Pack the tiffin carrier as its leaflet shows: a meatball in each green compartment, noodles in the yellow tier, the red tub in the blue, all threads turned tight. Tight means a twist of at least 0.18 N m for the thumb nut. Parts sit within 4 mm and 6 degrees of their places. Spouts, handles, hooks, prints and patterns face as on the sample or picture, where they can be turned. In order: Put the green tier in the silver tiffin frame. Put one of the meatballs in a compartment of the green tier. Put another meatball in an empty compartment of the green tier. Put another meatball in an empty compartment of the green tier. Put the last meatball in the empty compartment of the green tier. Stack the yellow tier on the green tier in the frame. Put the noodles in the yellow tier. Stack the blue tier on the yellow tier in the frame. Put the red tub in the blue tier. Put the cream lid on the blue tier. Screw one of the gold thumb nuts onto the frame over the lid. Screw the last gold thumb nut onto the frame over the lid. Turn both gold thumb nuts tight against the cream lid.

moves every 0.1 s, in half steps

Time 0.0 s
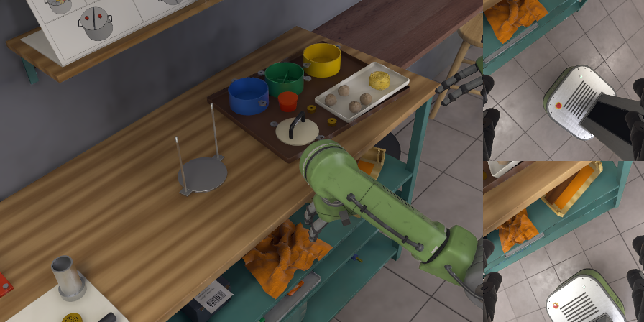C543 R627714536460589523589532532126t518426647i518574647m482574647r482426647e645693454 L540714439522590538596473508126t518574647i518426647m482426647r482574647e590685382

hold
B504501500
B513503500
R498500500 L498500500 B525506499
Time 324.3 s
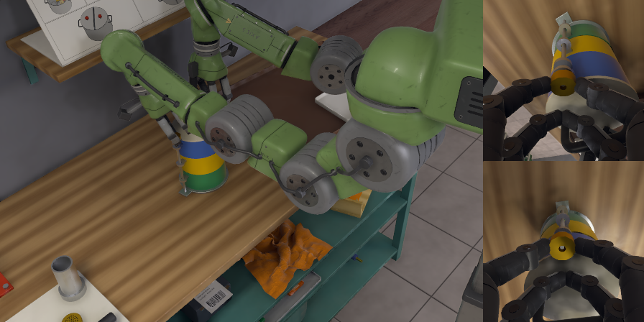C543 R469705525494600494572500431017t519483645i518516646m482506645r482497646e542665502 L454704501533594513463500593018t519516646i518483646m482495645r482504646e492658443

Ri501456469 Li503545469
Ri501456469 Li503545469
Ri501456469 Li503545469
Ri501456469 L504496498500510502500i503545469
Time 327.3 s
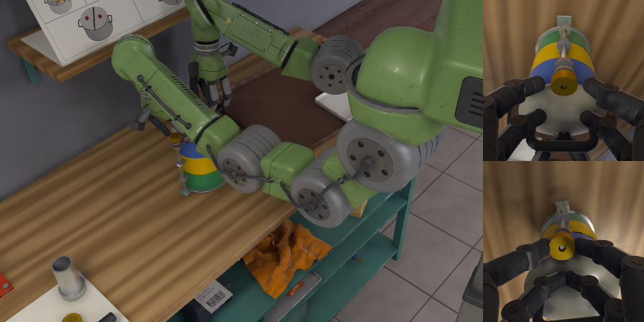C543 R469705525494600494572500431017t519482645i518516646m482506645r482497646e542665502 L453703503519594529416500554035t518526646i518475647m482475647r482525646e496672438

Ri502456469 L498498502500444500500
Ri502456469 L498498500500446500500
Ri502456469 L500498500500456500500
Ri502456469 L500498500500468500500
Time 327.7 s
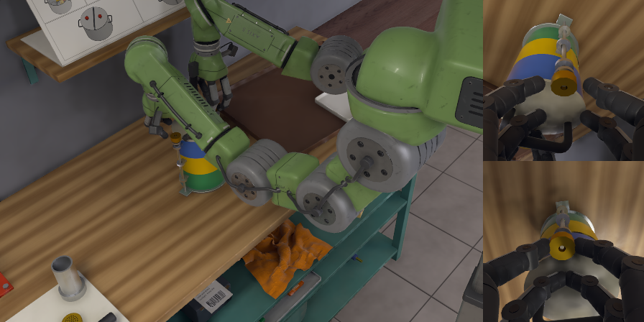C543 R469705525494600494572500431017t519482645i518516646m482506645r482497646e542665502 L452703503506594534402500519035t518526646i518475647m482475647r482525646e500679437

Ri502456469 L500500500500482500500
Ri502456469 L500500498500492500500
Ri502456469
Ri502456469
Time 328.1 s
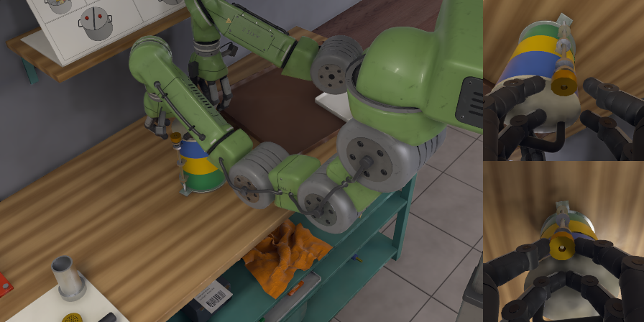C543 R469705525494600494572500431017t519482645i518516646m482506645r482497646e542665502 L451703503504594534401500510035t518526646i518475647m482475647r482525646e501680436

Ri502456469
Ri502456469
Ri502456469
Ri502456469 L502498500500498500500
Ri502456469 L502498500500496500500
Ri502456469
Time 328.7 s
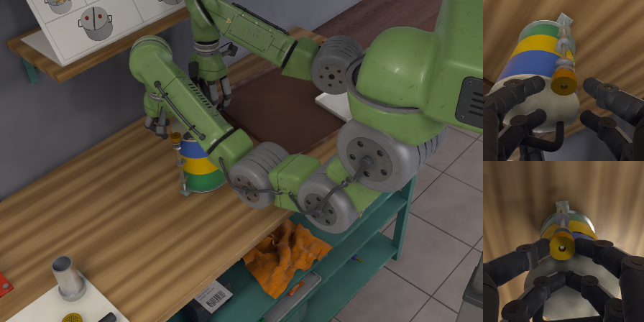C543 R469705525494600494572500431017t519482645i518516646m482506645r482497646e542665502 L451703503503594534400500509035t518526646i518475647m482475647r482525646e501680437

Ri502456469
Ri502456469
Ri502456469
Ri502456469 Lt500497500i500504500m500503500r500497500
Ri502456469 Lt500496500i500505500m500505500r500496500
Ri502456469 Lt500496500i500505500r500496500
Ri502456469 Lt500496500i500505500m500505500r500496500
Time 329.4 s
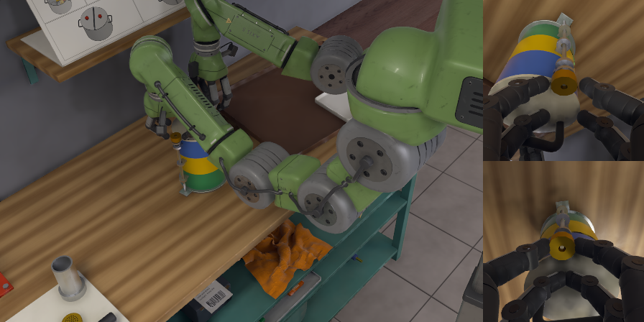C543 R469705525494600494572500431017t519482645i518516646m482506645r482497646e542665502 L451703503503594534400500509027t518522646i518479647m482479647r482522646e501680437

Ri502456468 Lt500496500i500505500m500505500r500496500
Ri502456468 Lt500496500i500505500m500505500r500496500
Ri502456469 Lt500498500i500501500m500505500r500496500
Ri502456469 Lt500501500m500505500r500496500
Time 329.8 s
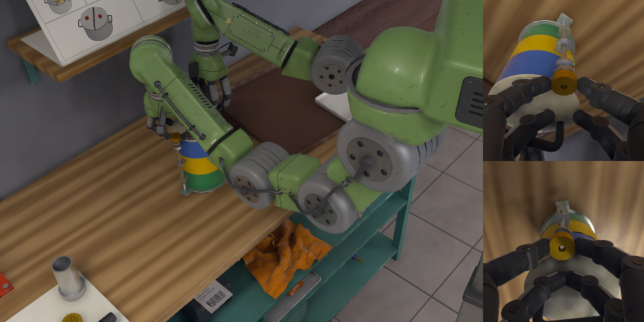C543 R469705525494600494572500431017t519482645i518516646m482506645r482497646e542665502 L451703503503594534400500509022t518519647i518481647m482485647r482517646e501680437

Ri502456469 Lm500505500r500496500
Ri502456469 Lm500505500r500496500
Ri502456469 Lm500505500r500496500
Ri502456469 Lm500505500r500496500
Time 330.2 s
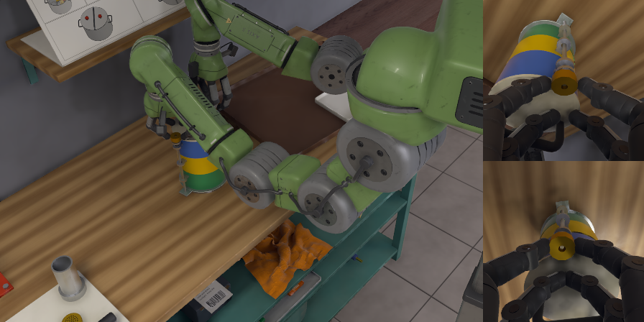C543 R469705525494600494572500431017t519482645i518516646m482506645r482497646e542665502 L451703503503594534400500509024t518520647i518481647m482490647r482513646e501680437

Ri502456469 Lm500505500r500496500
Ri502456469 Lm500505500r500496500
Ri502456469 Lr500496500
Ri502456469 Lr500496500
Ri502456469 Lr500495500
Ri502456469 Lt500492498i500512496m500511495r500490496
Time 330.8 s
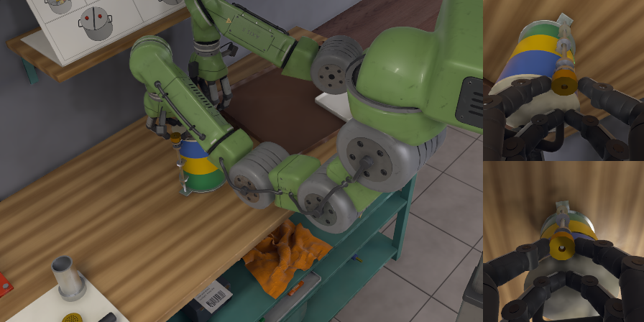C543 R469705525494600494572500431017t519482645i518516646m482506645r482497646e542665502 L451703503503594534400500509023t518520647i518481647m482494647r482508647e501680437

Ri502456469 Lt500480492i500530486m500529482r500473484
Ri502456469 Lt500469484i500543473m500542467r500461469
Rt499530484i502456469 Lt500468481i500545469m500543463r500459466
Ri502456469 Lt500467481i500545469m500543463r500458466
Ri502456469
Rt500530484i502456469 Lr500459467
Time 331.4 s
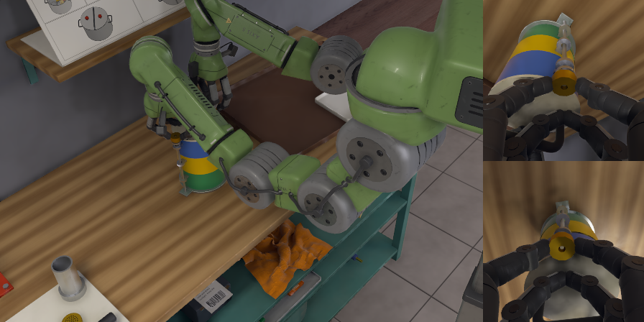C543 R469705525494600494572500430017t518482645i518516646m482506645r482497646e542665502 L451703503503594534400500509018t518517646i518484646m482497646r482506645e501680437

Ri502456469
Ri502456469 L502498498500506500500
Ri502456469 L504498498500524500500
Ri502456469 L506498498500536500500
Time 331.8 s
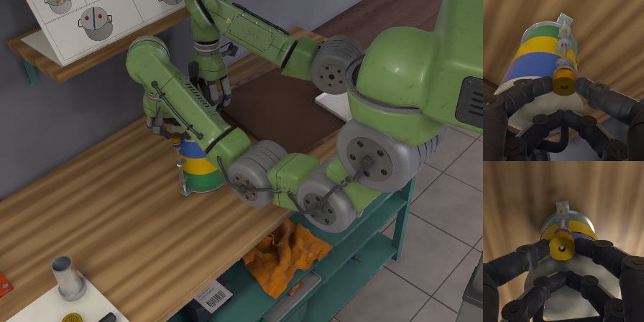C543 R469705525494600494572500430017t518482645i518516646m482506645r482497646e542665502 L452703503507594534402500520017t519517646i518484646m482497646r482506645e500679437

Ri502456469 L504498498500528500500
Ri502456469
Ri502456469
Ri502456469
Ri502456469 L502498498500502502500
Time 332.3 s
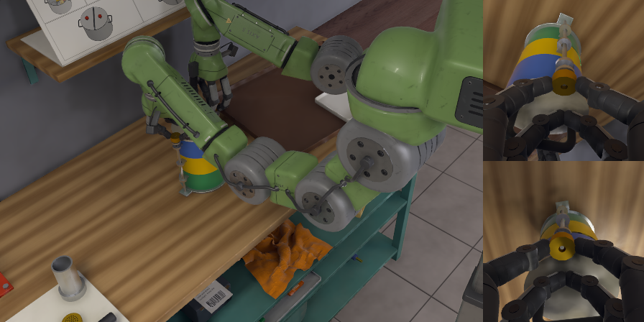C543 R469705525494600494572500430017t518482645i518516646m482506645r482497646e542665502 L452703503510594533404501527017t519517645i518483646m482497646r482506645e499677437

Ri502456469 L504498498500508502500
Ri502456469 L504498498500512500500
Ri501456469
Ri501456469 L502498498500504500500
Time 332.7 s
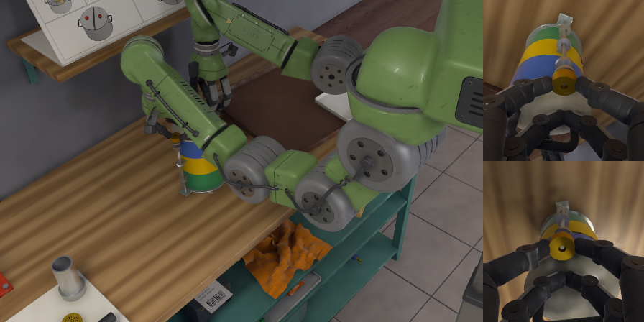C543 R469705525494600494572500430017t518482645i518516646m482506645r482497646e542665502 L452703503511594533405500532017t520517645i518483646m482497646r482506645e498677437

Ri501456469
Ri501456469
Ri501456469 L502498498500504500500
Ri501456469 L504498498500516500500
Ri501456469 L504498498500524500500
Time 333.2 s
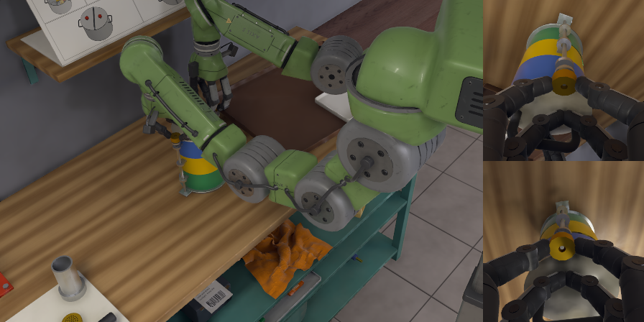C543 R469705525494600494572500430017t518482645i518516646m482506645r482497646e542665502 L452703503513594532407500536017t520517645i518483646m482497646r482506645e498676437

L504498498500518500500
Lt498469483i501546469
Li501546469
Li501546469
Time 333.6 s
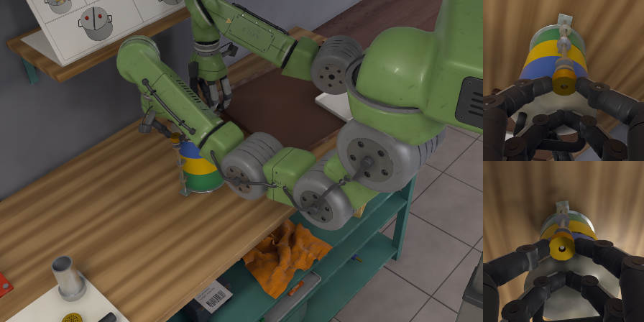C543 R469705525494600494572500430017t518482645i518516646m482506645r482497646e542665502 L452703503515594531410500543018t519517645i518483646m482497646r482506645e497675438

L502498500500504500500i501546469
L502498498500512500500i501546469
L504498498500516500500i501546469
L504498498500512502500i502546468
